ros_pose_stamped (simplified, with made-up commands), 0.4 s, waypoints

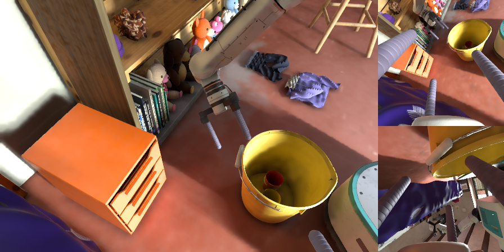R 506 -412 316, -23 78 -59, -75 -52 -40, 116. L 569 -21 558, -16 -88 -44, -93 29 -23, 116. Camera 744 -20 940, -13 -60 -79, -97 24 -3
right_pose: {position: {x: 0.5061, y: -0.4124, z: 0.3163}, orientation: {x: -0.827, y: 0.332, z: 0.281, w: 0.357}}
right_gripper: {position: 0.1156}
left_pose: {position: {x: 0.5691, y: -0.0211, z: 0.5584}, orientation: {x: 0.455, y: -0.717, z: 0.386, w: 0.359}}
left_gripper: {position: 0.1160}

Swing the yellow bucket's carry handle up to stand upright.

right_pose: {position: {x: 0.4922, y: -0.3750, z: 0.2771}, orientation: {x: -0.831, y: 0.320, z: 0.284, w: 0.355}}
right_gripper: {position: 0.1160}
left_pose: {position: {x: 0.5692, y: -0.0210, z: 0.5582}, orientation: {x: 0.455, y: -0.717, z: 0.387, w: 0.359}}
